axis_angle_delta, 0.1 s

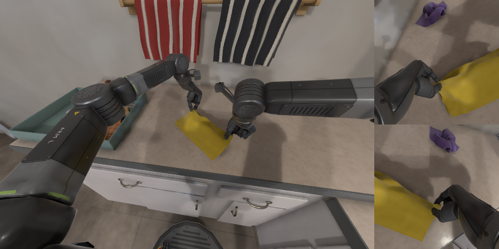R 432 -102 53, -10 29 -95, 68 -68 -28, 0, tips 16 40 123, 18 54 124, 6 45 63, -10 43 56, -22 42 51. L 594 57 54, -30 9 -95, -67 69 28, 0, tips 16 -40 123, 16 -55 124, 7 -45 63, -10 -43 56, -22 -42 51. Base. Head 8 42. Camera 93 12 430, 71 10 -69, 14 -99 -1

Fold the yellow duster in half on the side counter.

right position: 1.5 -1.6 -1.9; rotation: 0.71 0.70 0.00 4.7; thumb: 0.1 1.5 -0.6; index: 0.1 -1.6 -0.7; middle: 0.0 0.0 0.0; ring: 0.0 0.0 0.0; little: 0.1 -0.1 0.0
left position: 1.6 -1.6 -1.9; rotation: 0.77 0.64 0.01 4.4; thumb: 0.1 -1.6 -0.7; index: 0.3 1.6 -0.7; middle: 0.0 0.0 0.0; ring: 0.0 0.0 0.0; little: 0.0 0.0 0.0
base: 0.0 0.0 0.0
